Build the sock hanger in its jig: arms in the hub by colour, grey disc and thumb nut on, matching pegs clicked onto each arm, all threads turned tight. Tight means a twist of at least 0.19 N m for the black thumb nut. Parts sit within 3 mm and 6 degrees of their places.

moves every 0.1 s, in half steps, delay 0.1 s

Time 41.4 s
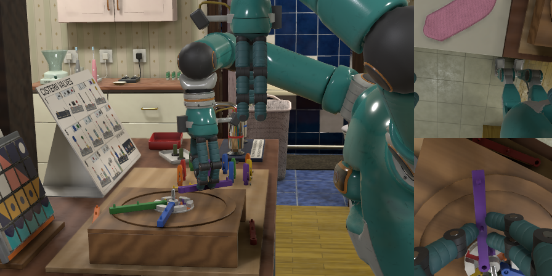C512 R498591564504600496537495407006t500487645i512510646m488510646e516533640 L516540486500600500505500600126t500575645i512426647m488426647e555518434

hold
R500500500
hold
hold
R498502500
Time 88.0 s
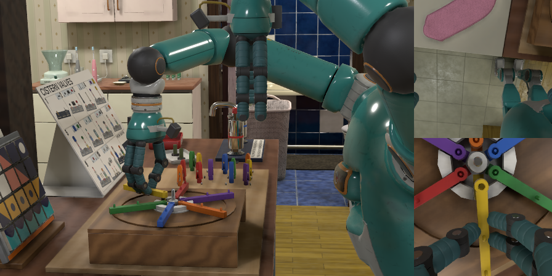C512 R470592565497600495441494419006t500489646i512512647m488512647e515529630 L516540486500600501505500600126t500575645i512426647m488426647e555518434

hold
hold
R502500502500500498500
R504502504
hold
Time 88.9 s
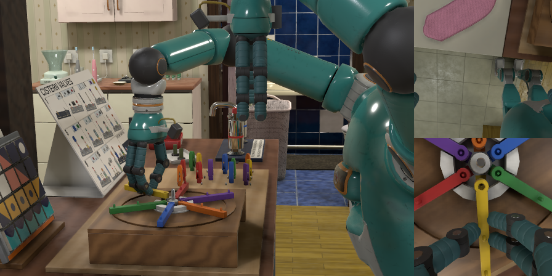C512 R471593566497600495441495419006t500489646i512512647m488512647e515530631 L516540486500600500505500600126t500575645i512426647m488426647e555518434

R500512500
R502512502500504500500
R502510502500508500500
hold
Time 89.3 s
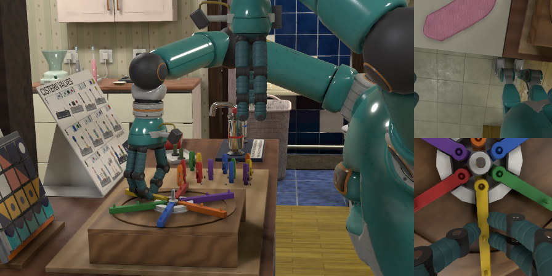C512 R471595566497600495440495420006t500489646i512512647m488512647e514531631 L516540486500600500505500600126t500575645i512426647m488426647e555518434

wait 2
Rt500507497i500495498m500495498
Rt500501500i500499500m500499500
Rt500498500i500501500m500501500
R500496500t500497500i500503500m500503500
R500478502500502498500t500496500i500504500m500504500
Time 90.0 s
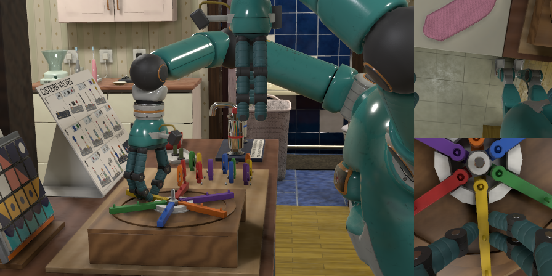C512 R471595566497600495437495422009t500487646i512513647m488513647e514531631 L516540486500600500505500600126t500575645i512426647m488426647e555518434

R504458504500506500500t500492500i500508500m500508500e510476502
R519458517500516500500t500485500i500515500m500515500e517468515
R535470530502526500500t500479500i500521500m500521500
R548484546502534498500t500483500m500516500
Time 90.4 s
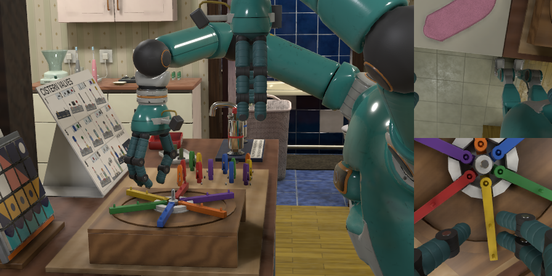C512 R474588569497600496431495428032t500476646i512524647m488524647e516526633 L516540486500600501505499600126t500575645i512426647m488426647e555518434

R554490552502538498500t500490499
R558496556502540498500
R560500555502540498500
R560504555502540498500e540482556
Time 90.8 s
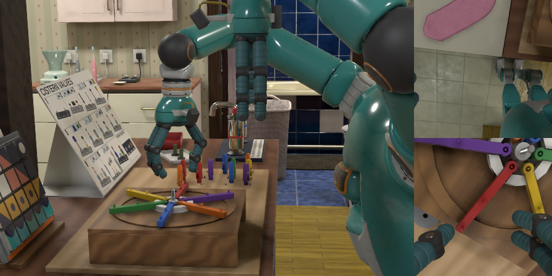C512 R485586580497600498414496450058t500462645i512537647m488537647e523522645 L516540486500600501505499600126t500575645i512426647m488426647e555518434

R558508554502540496500e540486552
R558516554502542496500e538496552
R554532552502540496500e534504549
R542554540500536498500e522512537
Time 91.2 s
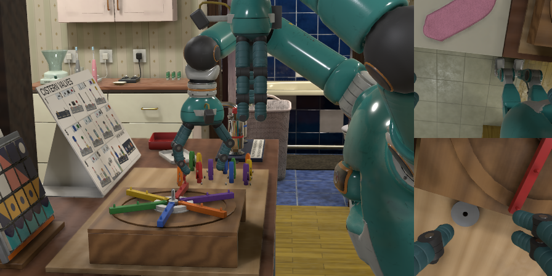C512 R498589592499600500402499478058t500462645i512537647m488537647e532520657 L516540486500600501505499600126t500575645i512426647m488426647e555518434

R529574527500532498500e505520522
R515570513502522498500
R504552504502512498500
R500526500500506500500
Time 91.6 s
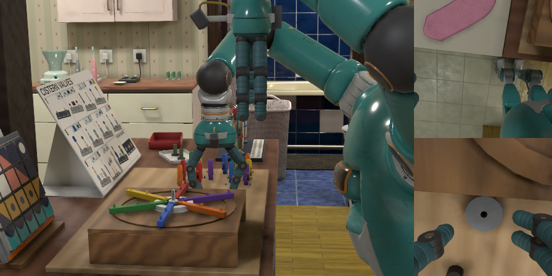C512 R504603597500600500400500498058t500462645i512537647m488537647e534523662 L516540486500600500505500600126t500575645i512426647m488426647e555518434

hold
hold
R500500500
R500502500
R500508500
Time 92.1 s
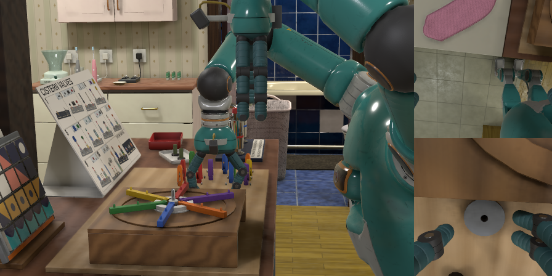C512 R504605597500600500400500500058t500462645i512537647m488537647e533524662 L516540486500600501505500600126t500575645i512426647m488426647e555518434

R500516500
R500524500
R500526502
R500522502
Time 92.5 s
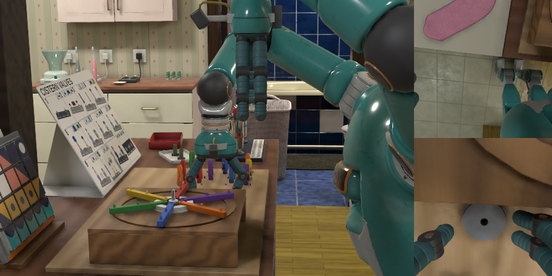C512 R504608597500600500400500500058t500462645i512537647m488537647e532526662 L516540486500600500505500600126t500575645i512426647m488426647e555518434

R500516500
R500512500
R500508500
R500506500
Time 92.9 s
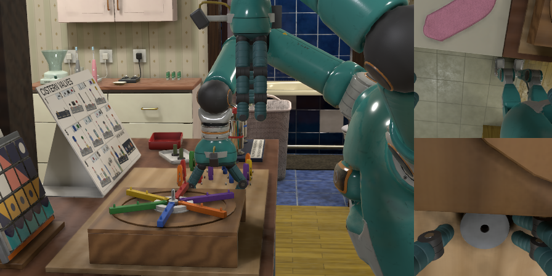C512 R504612597500600500400500500058t500462645i512537647m488537647e531527662 L516540486500600500505500600126t500575645i512426647m488426647e555518434

hold
hold
R500502500t500504500i500496500m500496500
Rt500505500i500495500m500495500
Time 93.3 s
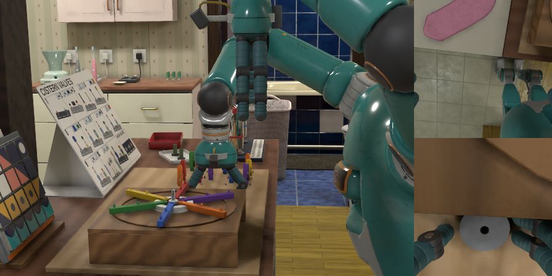C512 R504613597500600500400500500058t500462645i512537647m488537647e531528662 L516540486500600500505500600126t500575645i512426647m488426647e555518434

Rt500505500i500495500m500495500
Rt500505500i500495500m500495500
Rt500505500i500495500m500494500
Rt500505500i500495500
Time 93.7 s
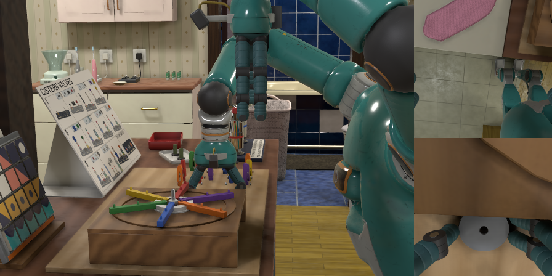C512 R503613597499600500400499500049t500468645i512534647m488533647e531528662 L516540486500600500505500600126t500575645i512426647m488426647e555518434

Rt500500501i500494499m500499499
Rt500499500
Rt500502500i500499500m500498500
Rt500506499i500498500m500496500
Rt500510497i500495499m500493499
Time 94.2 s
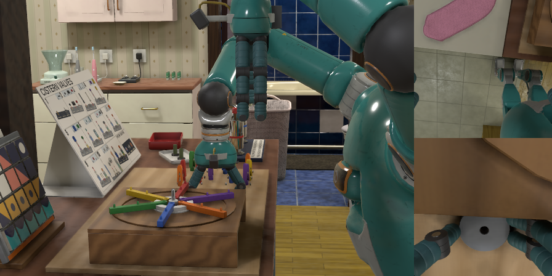C512 R504613597500600500400500500046t500469646i512531647m488532647e531528662 L516540486500600501505500600126t500575645i512426647m488426647e555518434

Rt500511497i500493498m500491498
Ri500492498
R500496500
R500486500i500492499
R500472500
R500464500t500508498i500493499m500493499
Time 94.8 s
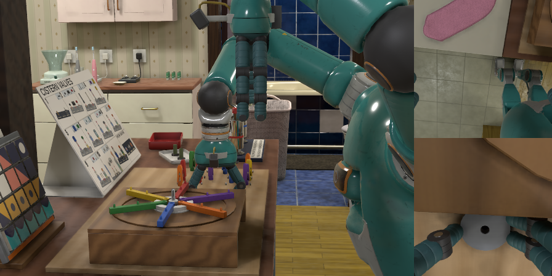C512 R504612597500600500400500500038t500474644i512529646m488529646e531527662 L516540486500600500505500600126t500575645i512426647m488426647e555518434

R500462500t500508498i500494499m500494499e514480503
R500466500i500494499
R500480498
hold
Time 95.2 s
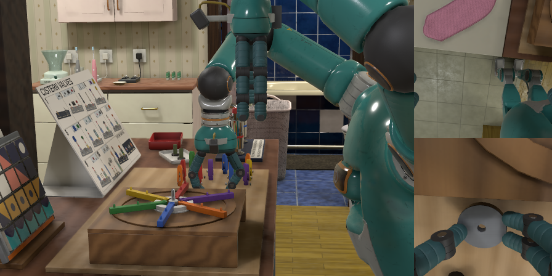C512 R504604597500600500400500500034t500475644i512527646m488527646e534524663 L516540486500600500505500600126t500575645i512426647m488426647e555518434

R500500500i500494499
hold
R500502500500500498500
R498510502502500494500
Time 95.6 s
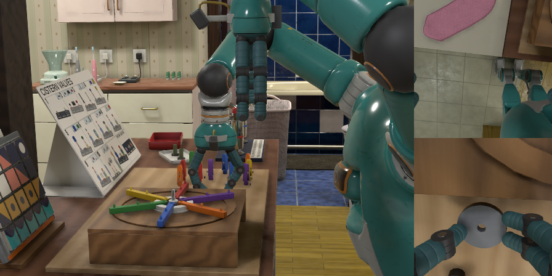C512 R504603597500600500400500500034t500475645i512527646m488527646e534524662 L516540486500600500505500600126t500575645i512426647m488426647e555518434

R498520502506500490500
R496526502505500488500
R496528502505500488500
R498526502504500492500
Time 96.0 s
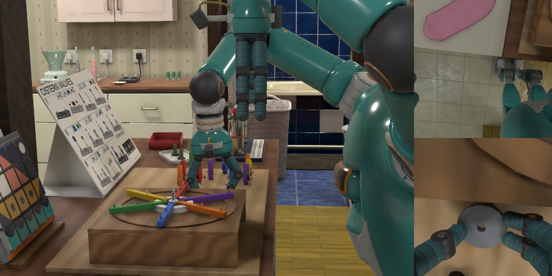C512 R503608597508600503400508500034t500475645i512527646m488527646e531525660 L516540486500600500505500600126t500575645i512426647m488426647e555518434

R500520502
R500512500
R500508500
R500506500
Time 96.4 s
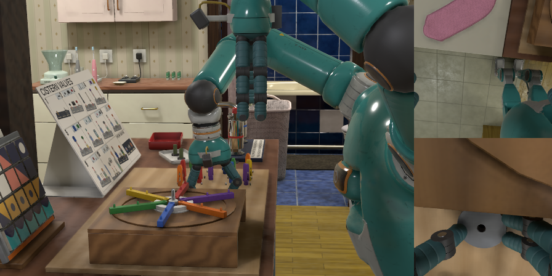C512 R503611598510599504400510500034t500475645i512527646m488527646e528528659 L516540486500600500505500600126t500575645i512426647m488426647e555518434

R500504500
R500502500
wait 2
R500500500t500504499i500497500m500497500
Rt500499500i500499500m500499500
Rt500498500i500501500m500501500
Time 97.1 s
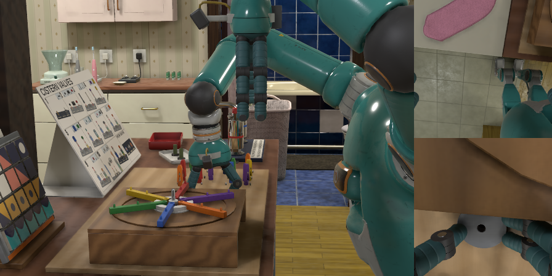C512 R503612598510599504400510500035t500475645i512527646m488527646e528528659 L516540486500600500505500600126t500575645i512426647m488426647e555518434

Rt500497500i500503500m500503500
R502500500498500506500t500496500i500505500m500505500
R506498500495500512500t500491500i500509500m500509500
R506498500495500516500t500489500
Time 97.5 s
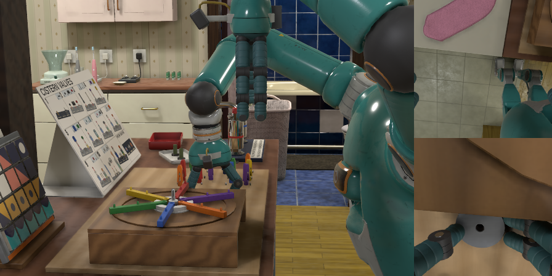C512 R503612598508600504400508500040t500472645i512529646m488529646e529528659 L516540486500600501505499600126t500575645i512426647m488426647e555518434

R506500500495500514500t500490501m500505501e517490513
R504500498496500508500t500495501m500503501
hold
hold
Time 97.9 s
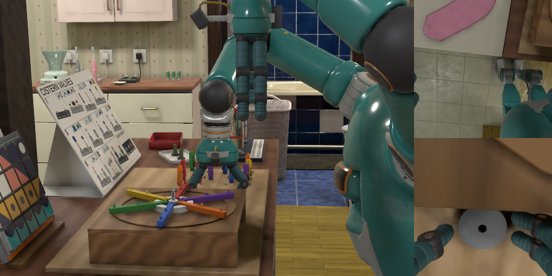C512 R504612597499600500400499500058t500461645i512536646m488537647e532526662 L516540486500600501505499600126t500575645i512426647m488426647e555518434

Rt500501500
R500502502
R502504502
R504504502
R504504500
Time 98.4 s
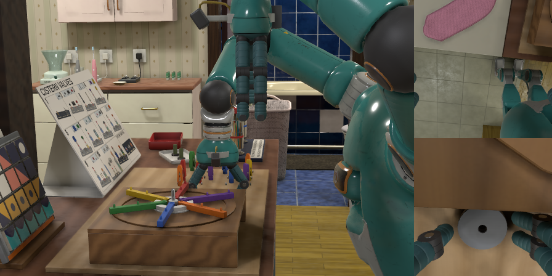C512 R504612597499600500400499500058t500462646i512536646m488537647e532527662 L516540486500600501505500600126t500575645i512426647m488426647e555518434

R502506500
hold
hold
Rt500504500i500496501m500496500
Rt500505500m500495500
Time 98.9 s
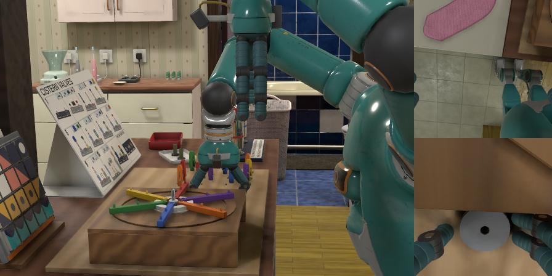C512 R505613598499600500400499500058t500462646i512536646m488537647e532527662 L516540486500600500505500600126t500575645i512426647m488426647e555518434

Rt500505500i500495500
Rt500505500i500495500m500495500
Rt500505500i500495500m500495500
Rt500505500i500495500m500495500
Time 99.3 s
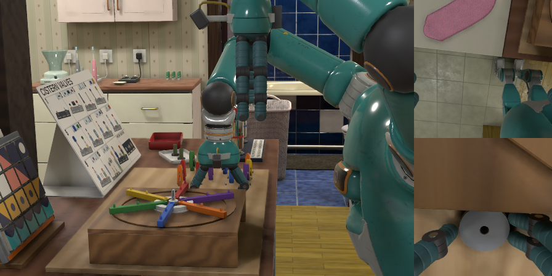C512 R505613597499600500400499500049t500466646i512532647m488532647e532527662 L516540486500600500505500600126t500575645i512426647m488426647e555518434

Rt500505500i500495500m500495500
Rt500501500i500495500m500500499
Ri500498500
Rt500505499i500497499m500497499
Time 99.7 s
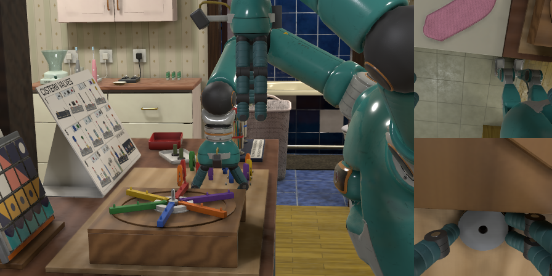C512 R505613597499600500400499500046t500468646i512530647m488530647e532527662 L516540486500600500505500600126t500575645i512426647m488426647e555518434

Rt500509498i500495499m500494499
Rt500511497i500493498m500492499
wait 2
R500496500t500509498i500493499
R500488500
R498478500
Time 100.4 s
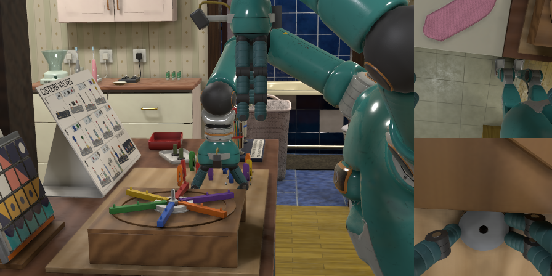C512 R505613598499600500400499500043t500469645i512529646m488529646e532527662 L516540486500600501505500600126t500575645i512426647m488426647e555518434

R500470500
R500466500
R500470498
R500482500t500506499i500494499m500494499
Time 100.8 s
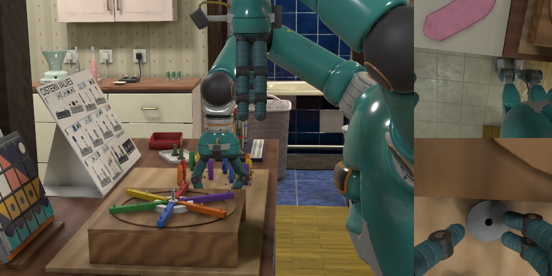C512 R505607598499600500400499500032t500476644i512525646m488524646e534525663 L516540486500600501505500600126t500575645i512426647m488426647e555518434

Rt500499502i500499501m500499501
Rt500501502i500497501m500498501
Rt500501502i500497501m500498501
Rt500504501i500496501m500497501
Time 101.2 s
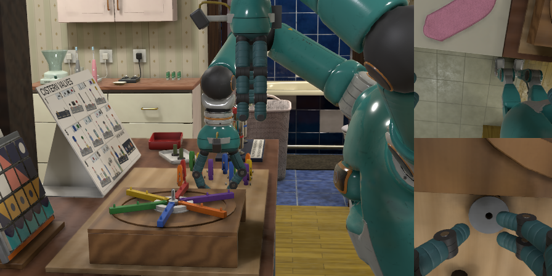C512 R505605598499600500400499500026t500478645i512521646m488521646e534524663 L516540486500600500505500600126t500575645i512426647m488426647e555518434

R500500500t500505500i500495500m500496500
Rt500505500i500495500m500496500
Rt500505500i500494500m500495500
Rt500505500i500495500m500496500
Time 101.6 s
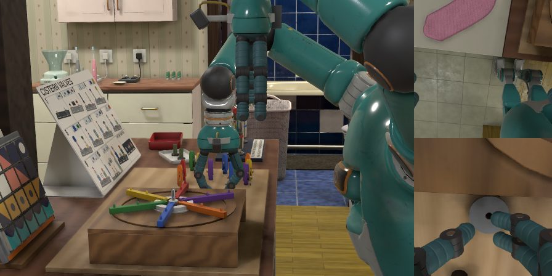C512 R505605598499600500400499500015t500484646i512515647m488517646e534524663 L516540486500600500505500600126t500575645i512426647m488426647e555518434

Rt500505500i500494500m500495500
Rt500505500i500494500m500495500
Rt500505500i500494500m500495500
Rt500495500i500505500m500503500
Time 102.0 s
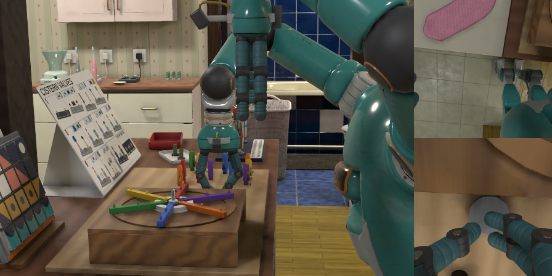C512 R505605598499600500400499500003t500490646i512509647m488511647e534524663 L516540486500600500505500600126t500575645i512426647m488426647e555518434

R500502500500502500500t500485500i500515500m500513500
R498504500t500477500i500524500m500521500
R498506500500502500500t500476500i500525500m500523500
R498506500500504500500
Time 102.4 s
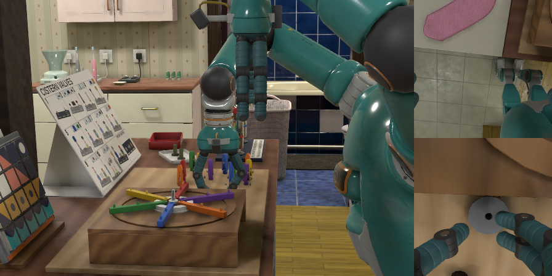C512 R505605598499600500400499501034t500473646i512524647m488525647e534524663 L516540486500600500505500600126t500575645i512426647m488426647e555518434

hold
R498504500500504500500m500504500
R498506500
R500506500500502498500
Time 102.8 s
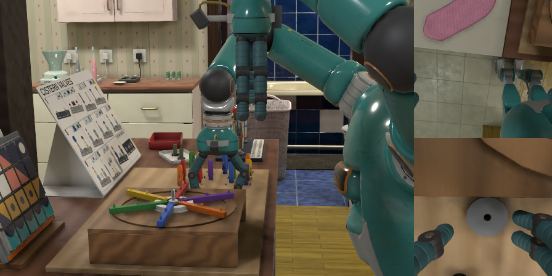C512 R504606598499600500400499504059t500461646i512537647m488537647e534525663 L516540486500600500505500600126t500575645i512426647m488426647e555518434

R500504500500504498500
R498504500500504500500
R498504500
R498506500500502500500
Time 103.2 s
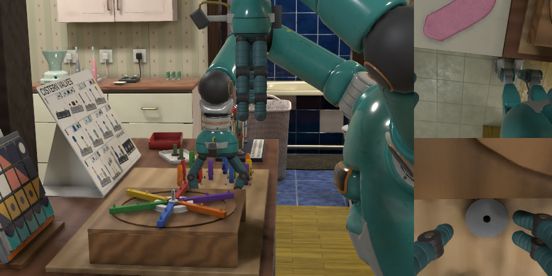C512 R504607598499600500400499506059t500461646i512538647m488537647e533525663 L516540486500600500505500600126t500575645i512426647m488426647e555518434

R500506500500504500500
R500504498
R498504498500502500500
R498504500500502500500
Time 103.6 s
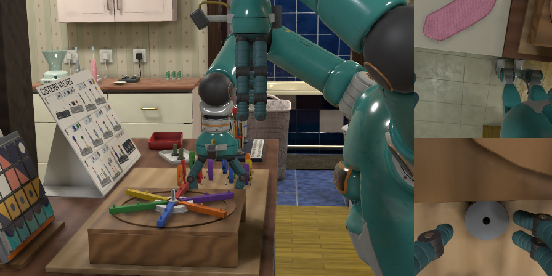C512 R504608597499600500400499508059t500461646i512538647m488537647e533525663 L516540486500600500505500600126t500575645i512426647m488426647e555518434

R498504500500504500500
R498504500
R498504500500502500500
R498504500500502500500
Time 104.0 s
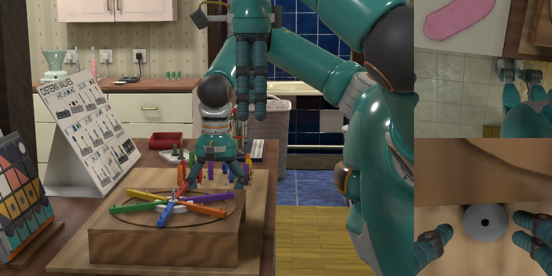C512 R504609597500600500401500510059t500461646i512538647m488537647e532526662 L516540486500600500505500600126t500575645i512426647m488426647e555518434

R500510500
R500516500
R502514500
R504510500
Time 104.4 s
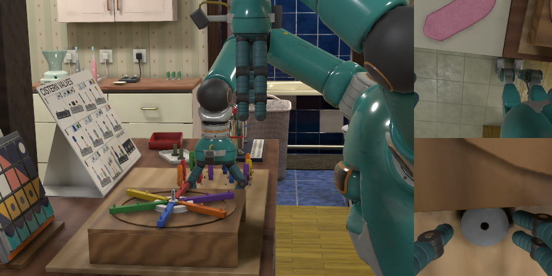C512 R503612597500600500401500511059t500461646i512538647m488537647e532527662 L516540486500600500505500600126t500575645i512426647m488426647e555518434

R512506499
R520502499
R530500497
R538500494
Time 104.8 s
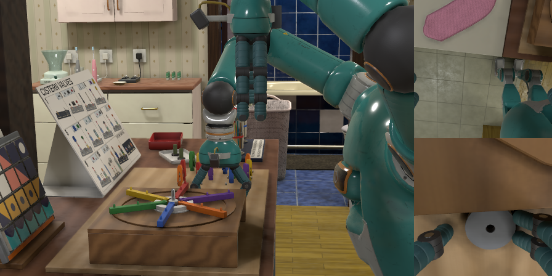C512 R507613597500600500401500511059t500461646i512538647m488537647e532527663 L516540486500600500505500600126t500575645i512426647m488426647e555518434

R546500494e508488502
R550500494
R548500494
R544500496500502500500
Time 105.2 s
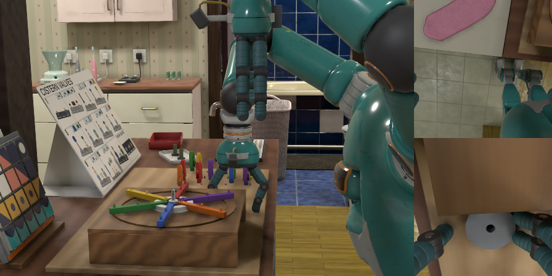C512 R517613596499600500401499511059t500461646i512538647m488538647e533525663 L516540486500600501505499600126t500575645i512426647m488426647e555518434

R538500496500502504500
R532504495500498508500e504482490
R525508487500496506500e506436456
R516506493500498506500e525388421
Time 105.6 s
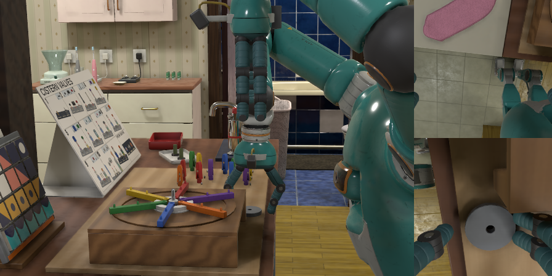C512 R524613595496600500401496510060t500461646i512538647m488538647e534523663 L516540486500600500505500600126t500575645i512426647m488426647e555518434

R508504500500502506500i500499500e538378404
R502502504500502504500e538400402
R498500506500502502500i500497500e529438429
R496500504
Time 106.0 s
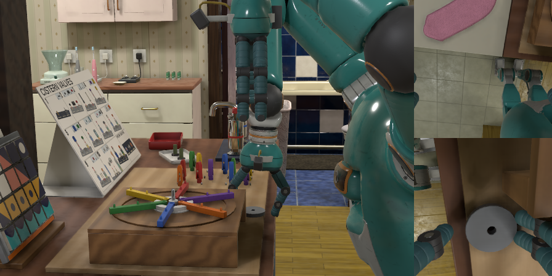C512 R526614595492600501401492511061t500461646i512539647m488539647e540501644 L516539486500600501505499600126t500575645i512426647m488426647e555518434

Ri500499500
hold
hold
R500502500
hold
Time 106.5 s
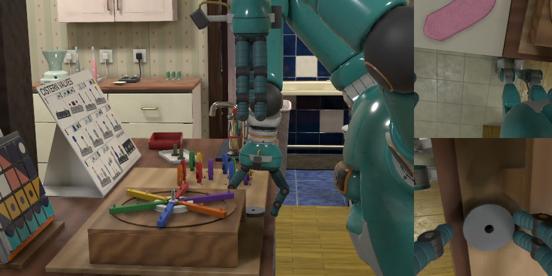C512 R525614595491600501401491512060t500461646i512537647m488538647e542497640 L516540486500600500505500600126t500575645i512426647m488426647e555518434

R500504500
hold
Ri500501500
hold
Rt500501500i500499500m500499500
Rt500505500i500495500m500495500
hold
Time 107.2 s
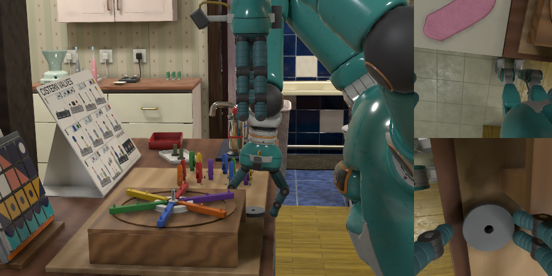C512 R525614595491600501401491512059t500462646i512537646m488538647e542497640 L516540486500600500505500600126t500575645i512426647m488426647e555518434

Rt500505500m500495500
Rt500505500i500495500m500495500
Rt500505500m500495500
Rt500506500i500495500
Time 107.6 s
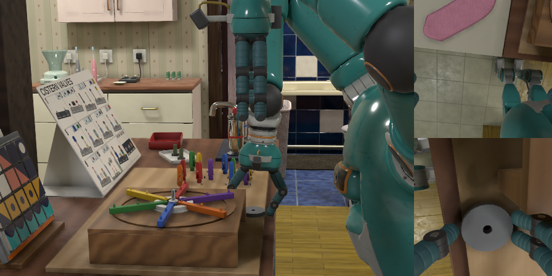C512 R525614595491600501401491512051t500468646i512535647m488536647e542497640 L516540486500600500505500600126t500575645i512426647m488426647e555518434

Rt500506500i500495500m500495500
Rt500501500i500499500
Rm500499500
Rt500504499i500497500m500497500
Rt500509498i500494499m500494499
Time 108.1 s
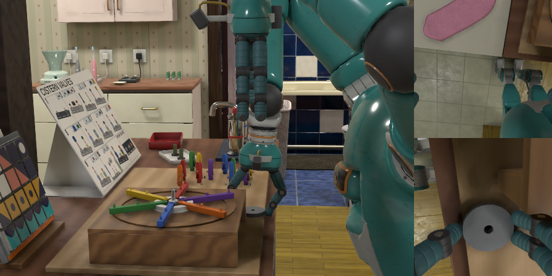C512 R525614595491600501401491512048t500471646i512536647m488536647e542497640 L516540486500600501505500600126t500575645i512426647m488426647e555518434

hold
R502500500i500493499m500493499
R502494500i500492499
R500486500
